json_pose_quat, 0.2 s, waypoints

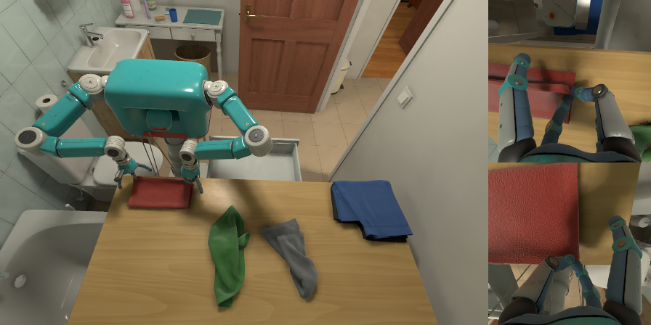R 323 -113 893, 10 9 -99, -74 -66 -14, 0, tips 0 2 121, 75 0 122, 0 11 122, -75 0 122. L 329 150 893, 11 -9 -99, -74 66 -14, 0, tips 0 11 120, 75 0 122, 0 1 123, -75 0 122. Base. Camera 883 376 1881, -57 2 -82, -3 100 4
{"right": {"position": [0.323, -0.113, 0.893], "rotation": [0.063, -0.911, 0.406, -0.029], "gripper": 0.000, "thumb": [0.000, 0.002, 0.121], "index": [0.075, 0.000, 0.122], "middle": [0.000, 0.011, 0.122], "ring": [-0.075, 0.000, 0.122]}, "left": {"position": [0.329, 0.150, 0.893], "rotation": [0.030, -0.407, 0.911, -0.064], "gripper": 0.000, "thumb": [0.000, 0.011, 0.120], "index": [0.075, 0.000, 0.122], "middle": [0.000, 0.001, 0.123], "ring": [-0.075, 0.000, 0.122]}, "base": [0.000, 0.000, 0.000]}

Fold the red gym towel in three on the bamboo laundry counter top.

{"right": {"position": [0.317, -0.113, 0.884], "rotation": [0.065, -0.918, 0.391, -0.031], "thumb": [0.000, 0.019, 0.108], "index": [0.076, 0.000, 0.121], "middle": [0.000, -0.018, 0.100]}, "left": {"position": [0.322, 0.151, 0.885], "rotation": [0.032, -0.388, 0.918, -0.068], "thumb": [0.000, -0.004, 0.110], "middle": [0.000, 0.028, 0.097], "ring": [-0.076, 0.000, 0.122]}}
